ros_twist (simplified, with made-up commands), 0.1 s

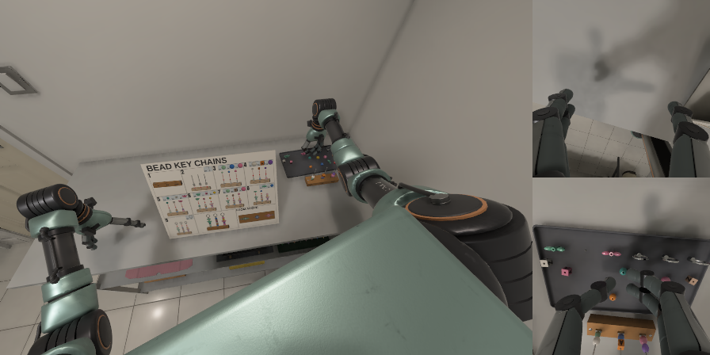R 566 -494 855, -1 1 -100, -11 -99 -1, 14, tips 0 -16 146, 12 15 147, -12 14 147. L 522 340 876, 0 0 -100, 0 -100 0, 126, tips 0 75 145, 12 -74 147, -12 -74 147. Base. Camera 121 -32 1486, 52 -26 -81, -44 -90 0

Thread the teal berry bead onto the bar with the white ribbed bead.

right_twist: {linear: {x: 0.005, y: 0.001, z: -0.011}, angular: {x: -0.01, y: 0.01, z: -0.04}}
right_gripper: {position: 0.014}
right_thumb: {thumb_x: 0.000, thumb_y: 0.000, thumb_z: 0.000}
right_index: {index_x: 0.000, index_y: 0.000, index_z: 0.000}
right_middle: {middle_x: 0.000, middle_y: 0.000, middle_z: 0.000}
left_twist: {linear: {x: 0.000, y: 0.000, z: 0.000}, angular: {x: 0.00, y: 0.00, z: 0.00}}
left_gripper: {position: 0.126}
left_thumb: {thumb_x: 0.000, thumb_y: 0.000, thumb_z: 0.000}
left_index: {index_x: 0.000, index_y: 0.000, index_z: 0.000}
left_middle: {middle_x: 0.000, middle_y: 0.000, middle_z: 0.000}
cmd_vel: {linear: {x: 0.000, y: 0.000}, angular: {z: 0.00}}
